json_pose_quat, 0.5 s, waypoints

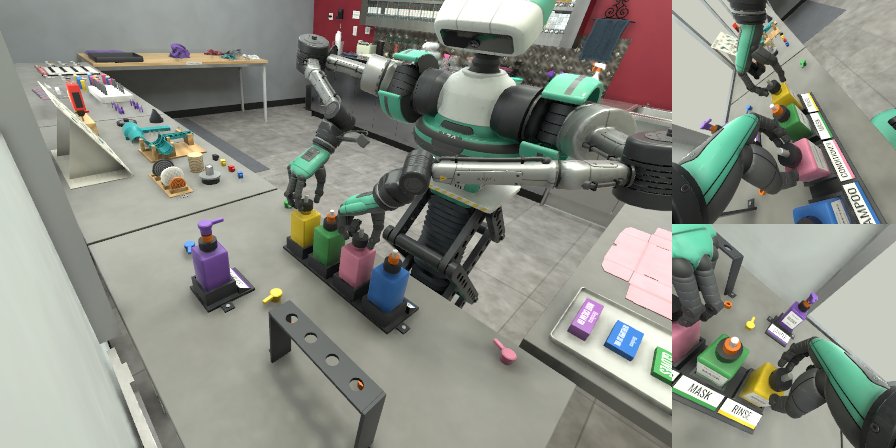R 429 -174 157, -1 0 -100, 100 -1 -1, 43, tips 15 17 124, 24 75 126, 6 76 125, -10 41 64, -21 39 58. L 436 15 154, 0 1 -100, -13 99 1, 43, tips 14 -18 124, 24 -75 126, 7 -76 125, -10 -41 63, -21 -40 58. Base. Camera 901 392 561, -61 -59 -53, -73 68 8
{"right": {"position": [0.429, -0.174, 0.157], "rotation": [0.002, -0.712, -0.702, 0.003], "gripper": 0.043, "thumb": [0.015, 0.017, 0.124], "index": [0.024, 0.075, 0.126], "middle": [0.006, 0.076, 0.125], "ring": [-0.010, 0.041, 0.064], "little": [-0.021, 0.039, 0.058]}, "left": {"position": [0.436, 0.015, 0.154], "rotation": [0.002, 0.063, -0.998, -0.003], "gripper": 0.043, "thumb": [0.014, -0.018, 0.124], "index": [0.024, -0.075, 0.126], "middle": [0.007, -0.076, 0.125], "ring": [-0.010, -0.041, 0.063], "little": [-0.021, -0.040, 0.058]}, "base": [0.000, 0.000, 0.000]}

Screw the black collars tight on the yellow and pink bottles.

{"right": {"position": [0.429, -0.175, 0.157], "rotation": [0.004, -0.422, -0.907, 0.003], "thumb": [0.014, 0.017, 0.124], "middle": [0.006, 0.075, 0.125], "ring": [-0.010, 0.041, 0.065], "little": [-0.021, 0.039, 0.059]}, "left": {"rotation": [-0.001, 0.403, -0.915, -0.002], "thumb": [0.015, -0.017, 0.124], "index": [0.024, -0.076, 0.125], "ring": [-0.010, -0.040, 0.066], "little": [-0.021, -0.040, 0.059]}}
